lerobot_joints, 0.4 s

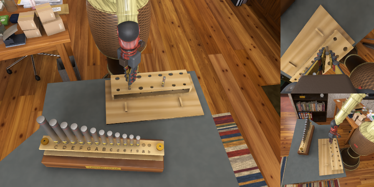R joints 23 14 43 98 0 25 45, 470 -190 127, 0 0 -100, -93 -36 0, 12. Torso joints 310. Camera 1012 -478 860, -49 32 -81, 52 85 2
{"j1.pos": 23.4, "j2.pos": 13.7, "j3.pos": 43.5, "j4.pos": 97.9, "j5.pos": -0.1, "j6.pos": 24.9, "j7.pos": 45.4, "grip.pos": 9, "t1.pos": 309.6}

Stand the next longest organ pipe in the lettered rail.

{"j1.pos": 23.4, "j2.pos": 6.9, "j3.pos": 38.7, "j4.pos": 100.2, "j5.pos": 0.0, "j6.pos": 33.9, "j7.pos": 46.3, "grip.pos": 0, "t1.pos": 309.6}
